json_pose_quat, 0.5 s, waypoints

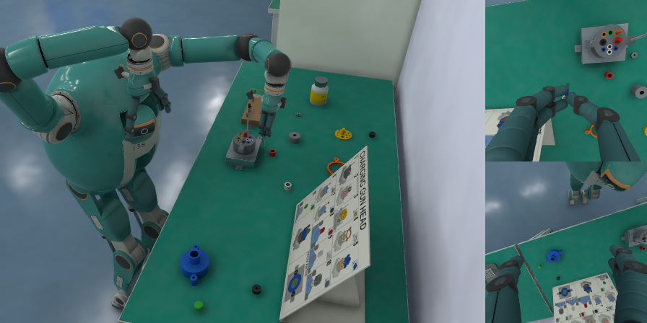R 322 -187 395, 0 0 -100, 0 100 0, 126, tips 0 -75 146, 12 74 147, -12 74 147. L 513 160 210, -5 -8 -100, -13 99 -7, 0, tips 0 8 145, 12 -6 147, -12 -4 145. Base. Camera 968 -936 1067, -34 69 -64, 89 46 3
{"right": {"position": [0.322, -0.187, 0.395], "rotation": [0.002, 0.000, 1.000, 0.000], "gripper": 0.126, "thumb": [0.000, -0.075, 0.146], "index": [0.012, 0.074, 0.147], "middle": [-0.012, 0.074, 0.147]}, "left": {"position": [0.513, 0.160, 0.210], "rotation": [0.029, 0.065, -0.997, 0.039], "gripper": 0.000, "thumb": [0.000, 0.008, 0.145], "index": [0.012, -0.006, 0.147], "middle": [-0.012, -0.004, 0.145]}, "base": [0.000, 0.000, 0.000]}

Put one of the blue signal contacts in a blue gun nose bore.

{"left": {"position": [0.421, 0.262, 0.202], "rotation": [0.026, 0.114, -0.992, 0.040], "thumb": [0.000, 0.004, 0.143], "index": [0.012, 0.000, 0.144], "middle": [-0.012, -0.005, 0.146]}}
